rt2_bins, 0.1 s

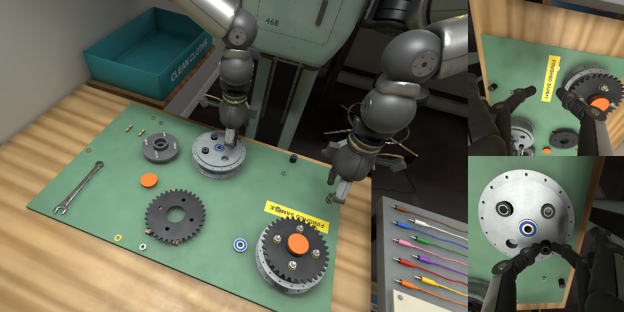R 357 -63 80, -4 5 -100, -99 -10 4, 13, tips 0 -17 144, 23 78 145, 0 14 147, -23 79 145. L 464 208 145, -1 0 -100, 100 9 -1, 32, tips 0 26 145, 23 -103 129, 0 -24 146, -23 -100 132. Base. Camera 869 65 626, -64 -15 -76, -34 94 10

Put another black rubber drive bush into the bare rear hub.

0 128 128 128 125 128 128 254 128 128 128 128 128 128 128 128 128 128 128 128 128 128 128 128 128 128 191 128 128 128 128 128 128 128 128 128 128 128 128 128 128 128
